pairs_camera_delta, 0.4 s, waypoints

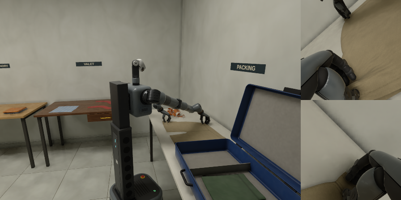R 582 248 1852, 3 97 24, 95 -10 30, 18, tips 17 32 122, 25 65 124, 6 67 124, -14 63 121. L 180 239 1916, 3 97 24, -99 6 -12, 20, tips 17 -31 123, 25 -66 124, 6 -68 124, -14 -64 121. Base. Camera 723, -2 -97 -25

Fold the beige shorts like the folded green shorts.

R: position x=-1 y=+2 z=+0 rotation rx=-0.1 ry=+0.0 rz=+0.2 grip=+17 thumb thumb_x=+0 thumb_y=-11 thumb_z=+2 index index_x=+1 index_y=+8 index_z=+1 middle middle_x=+0 middle_y=+4 middle_z=+1 ring ring_x=-1 ring_y=+9 ring_z=+0 | L: position x=-2 y=+4 z=+2 rotation rx=+0.0 ry=-0.2 rz=+0.6 grip=+15 thumb thumb_x=+0 thumb_y=+10 thumb_z=+1 index index_x=+1 index_y=-6 index_z=+1 middle middle_x=+0 middle_y=-4 middle_z=+1 ring ring_x=-1 ring_y=-9 ring_z=+0
